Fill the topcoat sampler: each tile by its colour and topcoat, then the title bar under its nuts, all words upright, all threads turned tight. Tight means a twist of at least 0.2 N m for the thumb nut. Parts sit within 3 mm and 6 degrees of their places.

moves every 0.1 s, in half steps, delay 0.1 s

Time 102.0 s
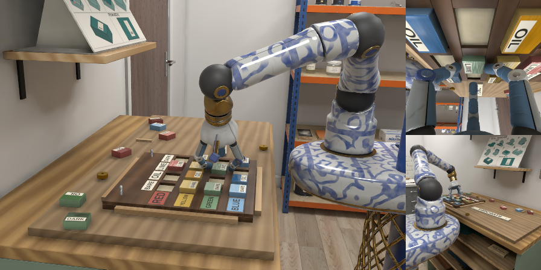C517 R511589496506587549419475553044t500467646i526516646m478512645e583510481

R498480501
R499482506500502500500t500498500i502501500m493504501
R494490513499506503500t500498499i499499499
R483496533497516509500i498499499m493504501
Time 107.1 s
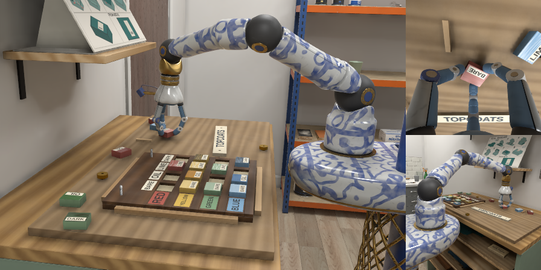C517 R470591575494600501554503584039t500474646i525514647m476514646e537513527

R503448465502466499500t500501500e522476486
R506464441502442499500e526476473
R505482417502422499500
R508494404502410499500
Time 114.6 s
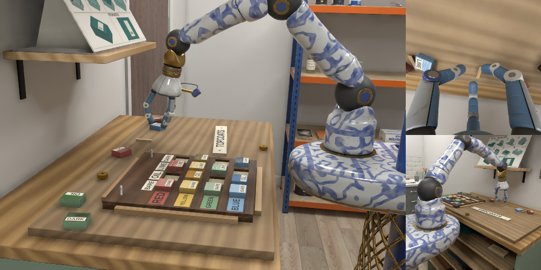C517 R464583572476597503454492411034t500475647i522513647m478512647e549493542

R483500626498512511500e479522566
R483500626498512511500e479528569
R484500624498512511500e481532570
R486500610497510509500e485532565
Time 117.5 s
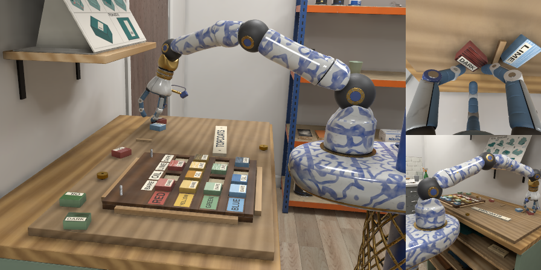C517 R452592620469595501448484416034t500475647i522513647m478512647e536517574

R534500497
R518500498
R507500500
hold
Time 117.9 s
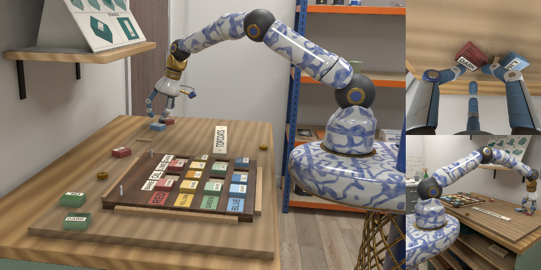C517 R458592619469595501448484416034t500475647i522513647m478512647e539509572

hold
hold
R496496501
R493490500
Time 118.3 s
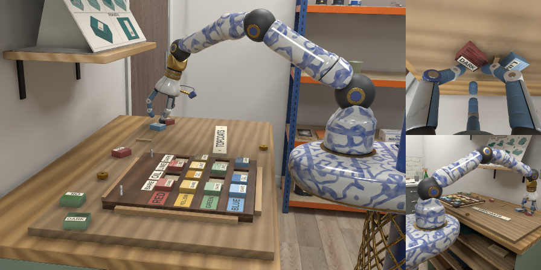C517 R458592619470595501448484416034t500475647i522513647m478512647e539509571

R494484502
R498478501500502500500
R501472502497512499500e501496490
R502470499492526498500t500497500i502501500m498502500
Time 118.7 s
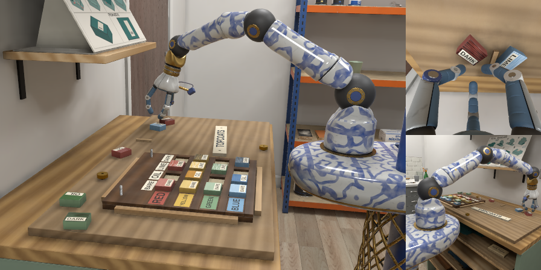C517 R457588620470595502446484417034t500475647i522513647m478512647e539509572

R503482498485550496500t500492500i507504500m493504500
R506494501479572494500t500490500i508505500m492505500
R506498501477584494500
R506500498476590492500
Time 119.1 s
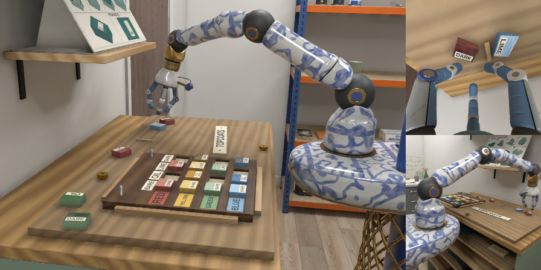C517 R458585620473596502417478449049t500467647i528516647m472516647e538509569

R506500498476594492500
R507500500478596493500
R507498500478596493500e486520490
R507500500480596492500
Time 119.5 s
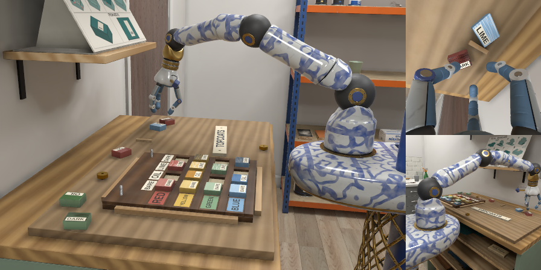C517 R460585620479598501404479519054t500465647i530518647m470517647e536513568

R506500501483596492500
R507500500484596491500
R507498500486598493500
R507500500487598492500
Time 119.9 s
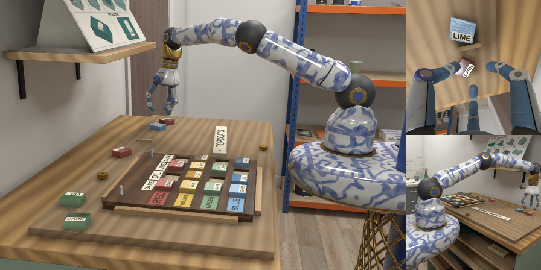C517 R461585619486599501440491580054t500465647i530518647m470517647e533517567

R507500500488596493500
R507500500490596492500
R506500498492598491500e491524504
R506498501493598493500
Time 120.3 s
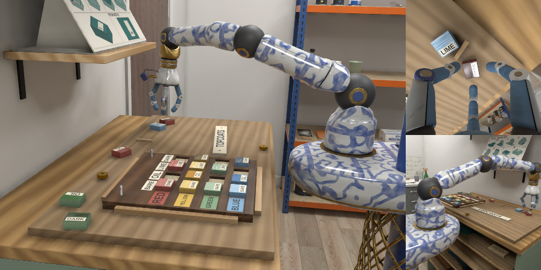C517 R463585619492600501508500600054t500465647i530518647m470517647e532521568

R506500501494598492500
R507500500494596492500
R506500501497584492500
R506498501500570493500
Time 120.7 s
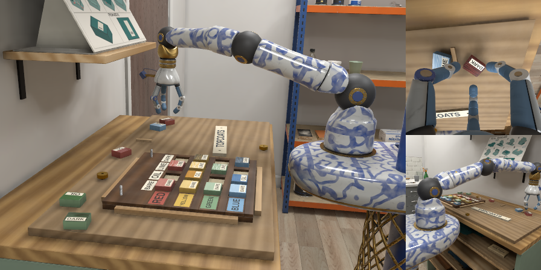C517 R465585619498600500572502570054t500465647i530518647m470517647e531525570

R504500499499546496500
R502500499500524500500
R500500500500510500500
R500498500
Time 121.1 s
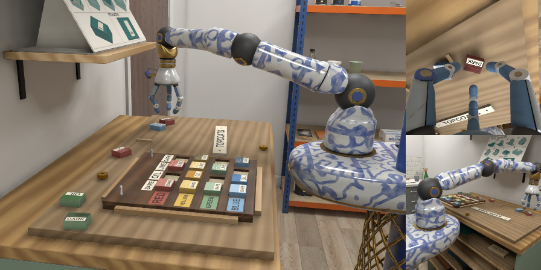C517 R465585619500600500589500545054t500465647i530518647m470517647e531526571

hold
hold
hold
hold
R500504500500494500500
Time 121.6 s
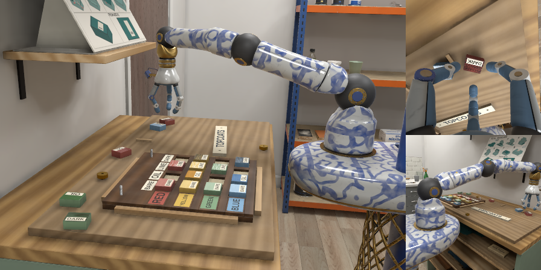C517 R465585619500600500589500545054t500465647i530518647m470517647e531527571

R500508500500484500500
R500520500500472500500
R500530500500464500500
R498534501500472500500e494516494
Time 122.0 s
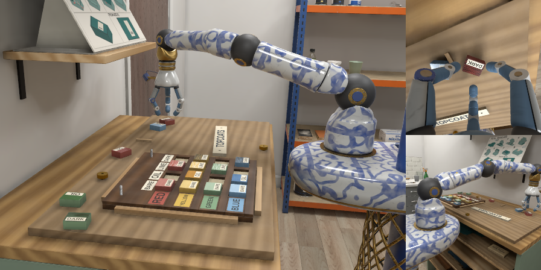C517 R465588619500600500582500558054t500465647i530518647m470517647e530527571

R501534502500484500500e492518491
R501526502
R500512500500498500500t500503500i497498500m503498500
Rt500505500i495497500m504497500
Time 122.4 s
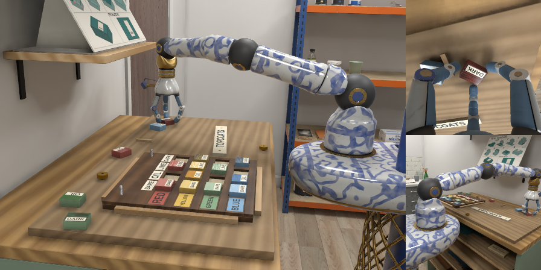C517 R465594620500600500575500567054t500465647i530518647m470517647e529530570

Rt500505500m504497500
Rt500505500i495497500m505498500
Rt500505500i495497500m505498500
Rt500505500i495497500m505498500
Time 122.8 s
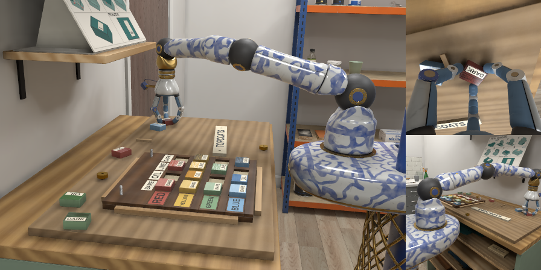C517 R465594620500600500575500567042t500471647i525515647m475515647e529530570

Rt500502499i497499499m502499499
Rt500503499i496498498m504498498
hold
Rt500502499i496498498
hold
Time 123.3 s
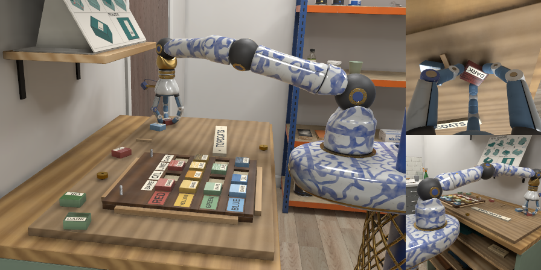C517 R465594620500600500575500567040t500473647i524514647m475514647e529530570

hold
R500490500
R500478500
R502460496500494500500
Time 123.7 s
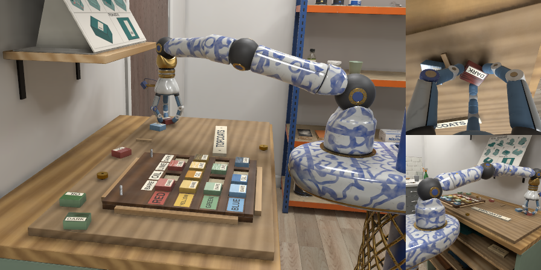C517 R465593619500600500575500567040t500472646i524514646m475514646e529530570

R508448490500486500500
R521456470500464500500
R532476447497440499500
R541490427497420499500
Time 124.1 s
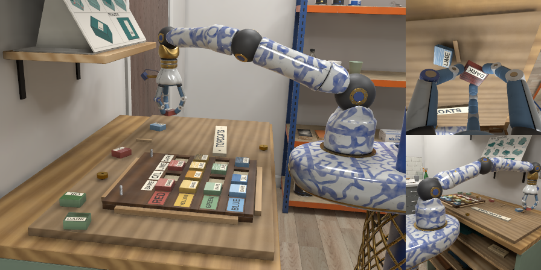C517 R468584615500600500560500580040t500472646i524514646m475514646e530523566

R544496418497408499500
R543498409496402498500e532438421
R539500407496400498500i495499499e537444432
R534500406494398499500e542448444
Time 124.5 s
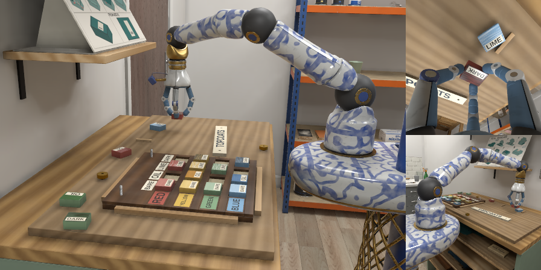C517 R477583597501600498496502600040t500472646i524514646m475514646e536508548

R531500402494398499500
R527500403494400499500
R521500402494400502500
R517498402494400502500
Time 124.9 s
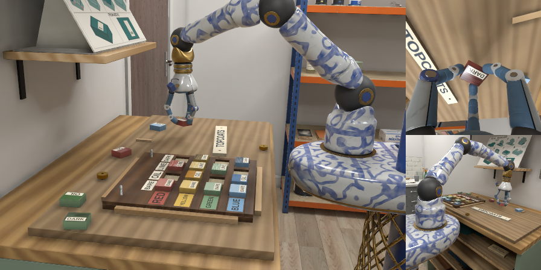C517 R483584576503600497429504570040t500473646i524514647m475514646e546497537

R516498401493400500500
R511500401493400500500e528480481
R509500401492400503500e524484482
R506500400491402504500e519486485
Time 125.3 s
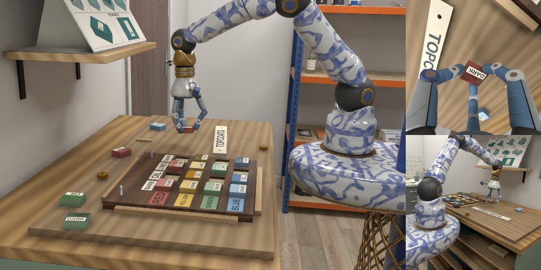C517 R487584555505600496400505502040t500473646i524514647m475514646e554490533

R503498402491402504500e514492488
R501500403492400503500
R497500401491400504500
R495498402489404505500
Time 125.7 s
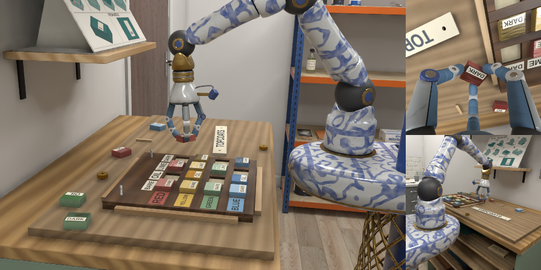C517 R487584533506600494426501433040t500473646i524514647m475514646e557488530

R495500410491410504500
R494500425492426503500
R494500447492446503500
R497506471495470503500
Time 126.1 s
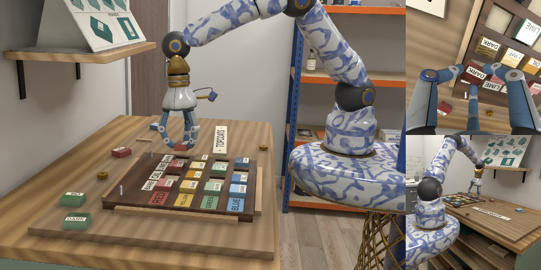C517 R486584515508599493478495403040t500473646i524514647m475514646e556490528

R501512490498488501500
R501516497
R498516501
R501510502
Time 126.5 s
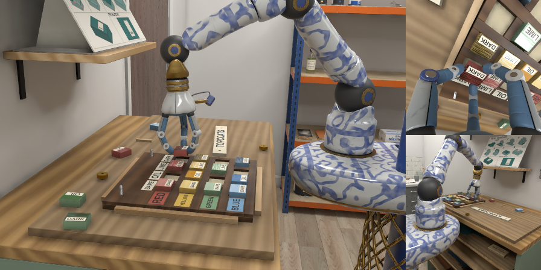C517 R486586512508599492488493401040t500473646i524514647m475514646e555491527

hold
hold
Rt500501500m505499499
R498500501
R498502504499498503500
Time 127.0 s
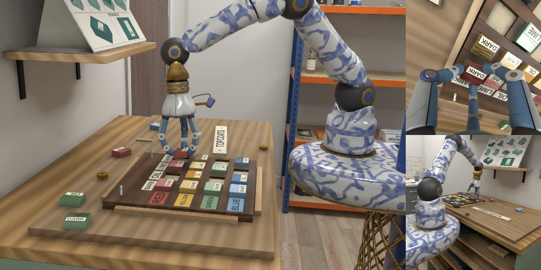C517 R486587512508599492487493401040t500473646i524514647m475514646e554491527

R498506504499498506500
R499506503
R501506502
R498506501
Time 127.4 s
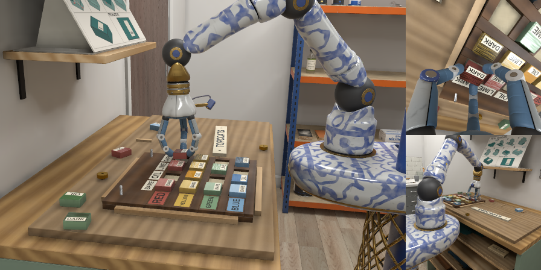C517 R485588513505600492488492401040t500472647i524514647m475514647e555491528

R498506501
R499502503
R498502504
R499502503503500505500e507498488
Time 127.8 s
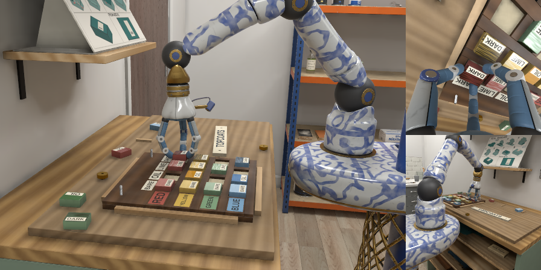C517 R485589513505600492488492401040t500472647i524514647m475514647e554491528

R502504499508500509500
R502504496512500511500
R503506498511500509500
R503502498506500506500
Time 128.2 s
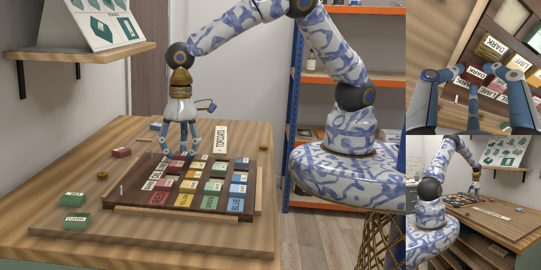C517 R485590513500600497489497401040t500473647i524514647m476514647e557491525

hold
hold
hold
R501500497500502500500i496499499m503500499
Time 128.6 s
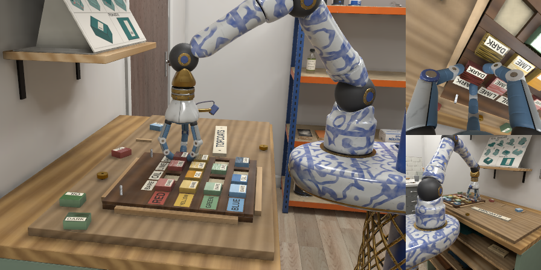C517 R485591513498600499489499401040t500473647i524514647m476514647e558490523

Rt500501500i499500500m501500500
R499498498500502500500t500499500i501500500m499500500
R499496498t500498500i501501500m499501500
R500492500t500497500i502501500m498501500
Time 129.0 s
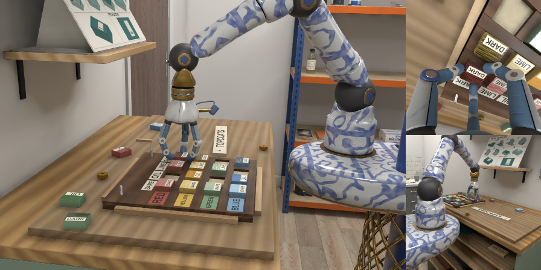C517 R485590513498600500487499401041t500472647i526514647m475514647e558490523

R500486500i502502500
R501482502t500498500
R502478506500498500500
R500480526500492500500
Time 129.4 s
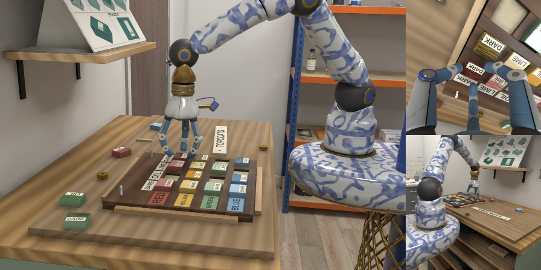C517 R485587513498600499488499401046t500469647i527516647m474515647e559489524

R503484551500484500500t500498500i501501500m498501500
R503492584500474500500
R504498610500464500500
R501500624500460500500i500500499
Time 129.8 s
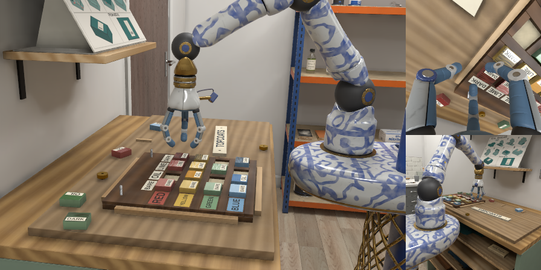C517 R486585527498600499503499400049t500467647i528517647m472516647e560486530

R500498630500460500500
R497498629499458498500e488500554
R493500631499458498500e482508553
R488500630500458500500e478514558
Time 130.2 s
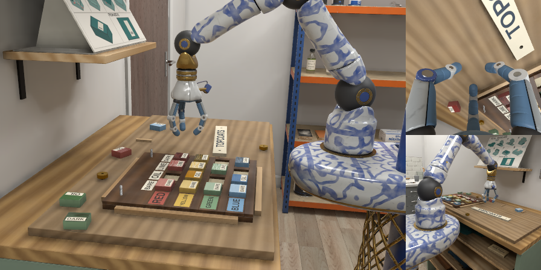C517 R485585555499600498533499406050t500467647i528517646m472516647e558485542

R483498631501458502500e476520561
R476500626499458503500e470528563
R465500624498458501500
R447500616500458500500
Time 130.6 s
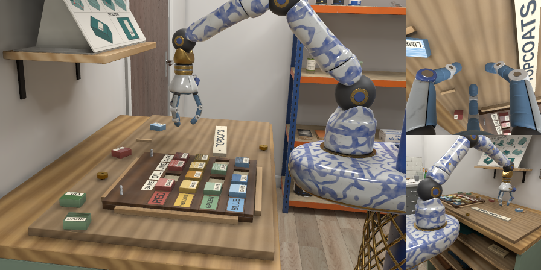C517 R481584583499600497561498421050t500467647i528517646m472516647e553489556

R430500601501460502500
R419500566499464503500
R416500532499470503500
R440500506501480502500
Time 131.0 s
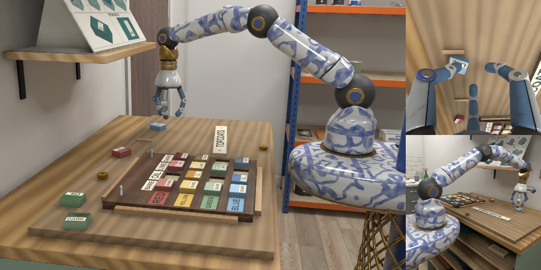C517 R466584601500600496581498441050t500467647i528517646m472516647e541506570

R468502495501490502500
R487500492
R495498496499498503500
hold
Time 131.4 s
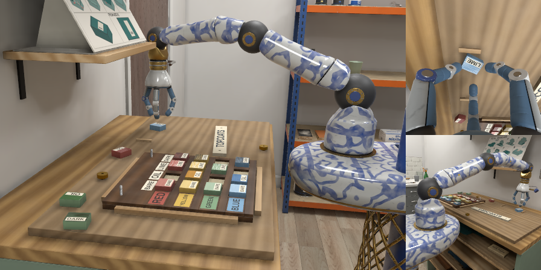C517 R459585601500600497585498447050t500467647i528517646m472516647e535517573

R500500500
hold
R499504498
R500508500
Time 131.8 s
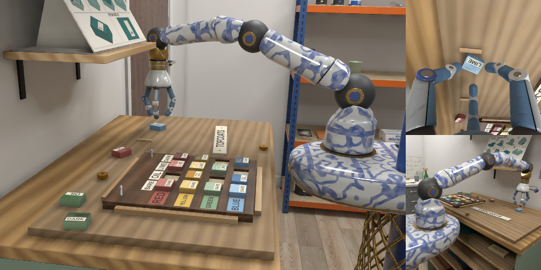C517 R459585601499600497585499447050t500467647i528517646m472516647e535517573

R500520500500498500500
R497532499500496500500
R497536499500494500500
R499534498
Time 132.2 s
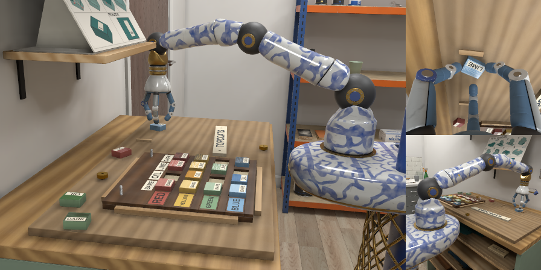C517 R459590601499600496586499449050t500467647i528517646m472516647e535518573

R500524500500498500500
R500514500500498500500
hold
hold
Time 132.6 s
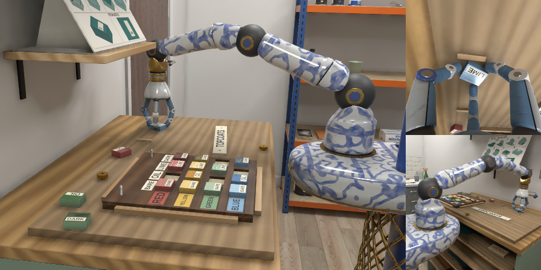C517 R459595601500600496587498451050t500467647i528517646m472516647e534520574

Rt500503500i498499500m503498500
R500500500t500505500i496498500m505497500
Rt500505500
Rt500505500i496498500m505497500
Rt500505500i501500500m501500500
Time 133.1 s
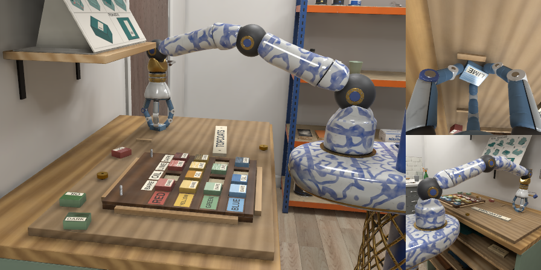C517 R459595601500600496587499451042t500471647i526515646m475514647e534520574

Rt500503499i497498499m504498498
Ri496498499m505498498
Rt500502499i493496498m506497498
Ri494497499
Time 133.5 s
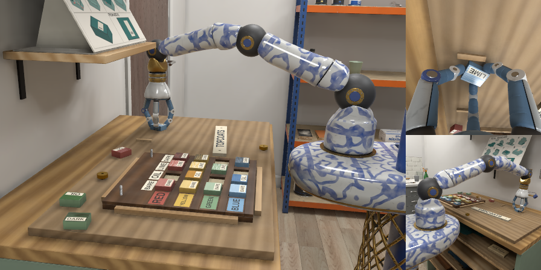C517 R459595601500600496587499451039t500474646i525514646m477513646e534520574

Ri495498499
Ri495499499m505499499
R500498500
R500490500
R500478500
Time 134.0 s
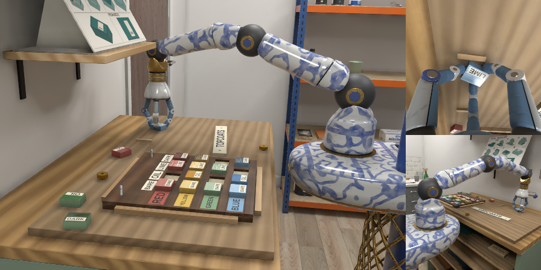C517 R459594601500600496587499451038t500474646i525514647m476513647e534520574

R507460503500502500500
R517448503500504500500
R543456496500512500500
R569472481500520500500
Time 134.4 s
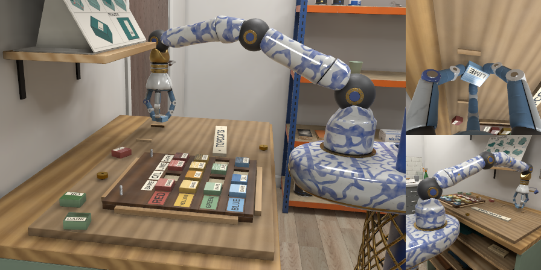C517 R461586601499600497586499449038t500474646i525514647m476513647e536516573

R584486449498526501500
R588494420498530501500
R584500402498532501500
R576500394497534499500
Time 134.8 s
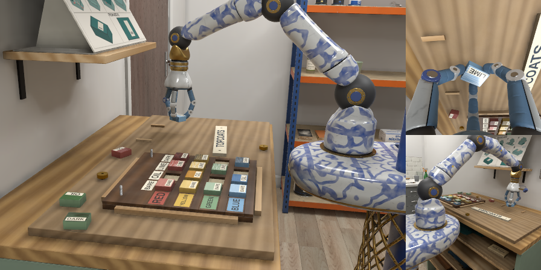C517 R479583589496600496574500432038t500474646i525514647m476513647e550494565

R569500390497534499500
R563500384497534499500
R561500383497534499500
R559500382497532499500
